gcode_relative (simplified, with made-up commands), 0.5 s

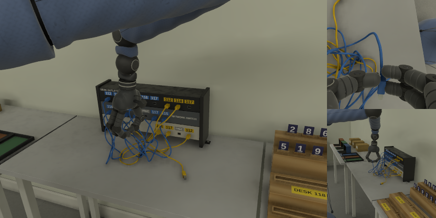R 595 -275 154, -4 8 -100, -90 42 8, 3, tips 0 -13 157, 15 9 158, -15 15 161. Base. Camera -197 -680 624, 87 29 -39, 30 -95 -4

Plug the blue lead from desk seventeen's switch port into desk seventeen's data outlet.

G91 G1 X29.6 Y-104.6 Z0.3 A-0.7 B1.7 C-33.6 S0.0
